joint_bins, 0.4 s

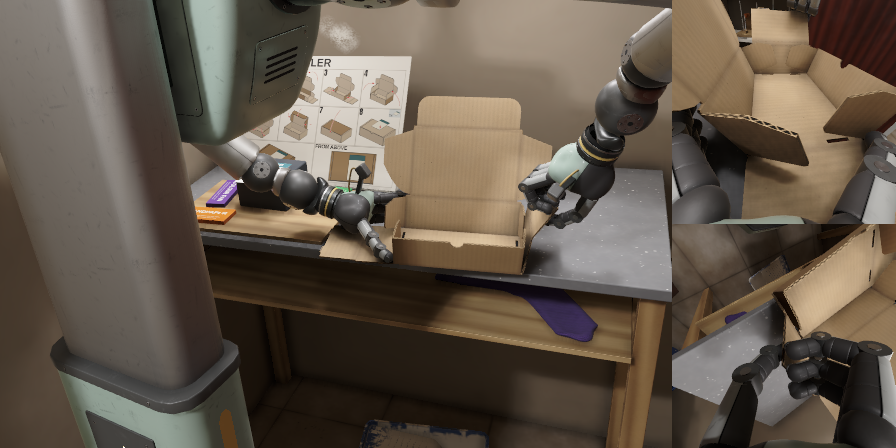R joints 65 81 -95 110 -40 3 33, 444 -341 106, 22 42 -88, 11 89 45, 0, tips 0 1 145, 23 11 109, 0 11 108, -23 11 108. L joints 47 29 -109 81 12 22 137, 439 -92 35, 12 -95 -28, -99 -12 0, 126, tips 0 98 129, 23 -95 134, 0 -95 134, -23 -95 134. Torso joints 840. Base. Camera -510 -555 594, 75 49 -45, 51 -86 -9

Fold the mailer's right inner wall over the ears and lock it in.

128 128 128 128 128 128 128 1 128 127 128 128 128 128 128 129 128 128 128 128 123 131 130 134 133 121 125 255 128 128 127 128 128 128 128 128 128 128 128 128 128 128 128 128
